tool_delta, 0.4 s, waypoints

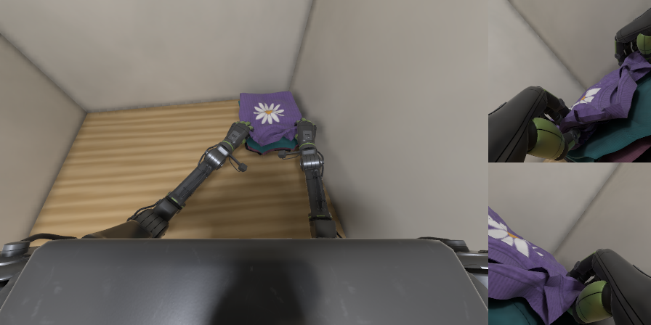R 242 571 509, 5 68 73, 6 -74 67, 7, tips 12 40 123, 21 61 125, 4 62 126, -13 59 122, -27 59 109. L 22 566 478, 37 68 63, -42 73 -54, 2, tips 18 -43 122, 21 -61 125, 4 -60 125, -13 -57 122, -28 -59 109. Base. Head 0 60. Camera 647, 0 87 50, 100 0 0

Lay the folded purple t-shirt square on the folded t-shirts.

R500500500500500500514t504489502i500503500m500501500r500505500l500506500 L500499499500500500518t496514503i500498500m500496500r500494500l500494500 B500500500 E499500
